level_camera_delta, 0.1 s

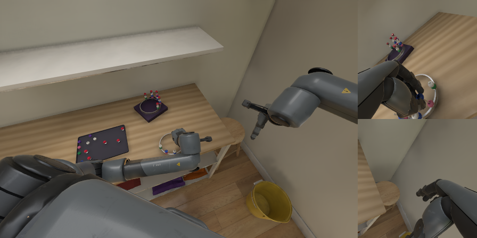R 306 426 309, 0 100 0, 61 0 79, 96, tips 17 -13 122, 29 106 123, 6 107 125, -18 107 121. L 15 631 347, 0 100 0, 38 0 -92, 8, tips 16 -33 124, 25 -59 125, 6 -56 125, -13 -42 59. Camera 1500, 0 78 63, 100 0 0

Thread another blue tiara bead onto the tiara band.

L500508500500500500492t501493498i500503499m500503499r500500500
